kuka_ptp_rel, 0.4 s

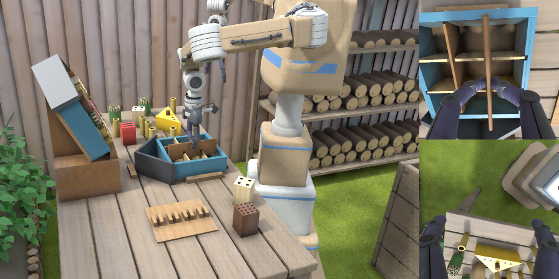R joints 110 52 -125 127 -68 -2 35, 300 -333 192, 0 0 -100, -58 82 0, 126, tips 0 -74 146, 0 74 147. L joints 85 23 -113 100 -65 -9 100, 348 190 98, 0 -2 -100, -41 91 -2, 1, tips 0 9 146, 0 -9 146. Torso joints 610. Base. Camera 244 1413 715, 3 -90 -44, -100 -6 4

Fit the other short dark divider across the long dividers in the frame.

R: PTP_REL {A1 0.02, A2 0.04, A3 0.00, A4 0.10, A5 -0.01, A6 -0.04, A7 0.06}
L: PTP_REL {A1 -3.37, A2 -1.28, A3 -1.23, A4 -3.94, A5 2.31, A6 -1.96, A7 -2.57}
L: GRIP(0.0)
